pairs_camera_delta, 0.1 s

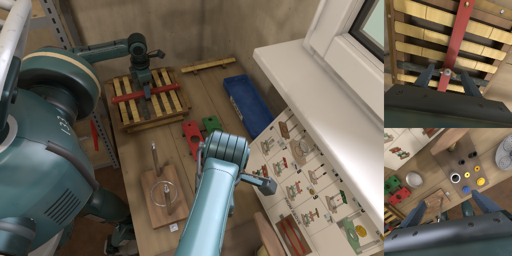R 50 164 594, -1 60 80, -2 80 -60, 110. L -185 -157 1094, 0 60 80, 35 75 -56, 64. Base. Camera 845, 1 -60 -80

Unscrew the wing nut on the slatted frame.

L: position x=+0 y=+0 z=+0 rotation rx=+0.1 ry=+16.6 rz=+22.5 grip=-35 | base forward=+0 left=+0 turn_left=+0.0
